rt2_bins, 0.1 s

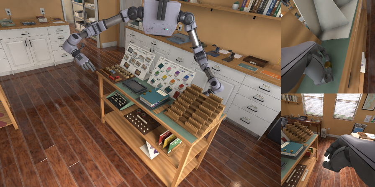R 420 -479 307, -19 49 -85, 81 57 15, 14, tips 15 32 125, 22 62 125, 5 61 126, -11 40 66, -27 37 60. L 317 432 0, 0 0 -100, 3 100 0, 8, tips 15 -29 108, 22 -60 110, 5 -44 66, -12 -41 58, -27 -39 53. Base. Camera 1511 -145 867, -83 3 -56, -2 100 8

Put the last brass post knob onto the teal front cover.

0 128 128 128 128 128 128 218 128 128 128 128 128 128 128 128 128 128 128 128 128 128 128 128 129 139 128 128 128 255 128 128 128 128 128 128 128 128 128 128 128 128 128 128 128 128 128 128
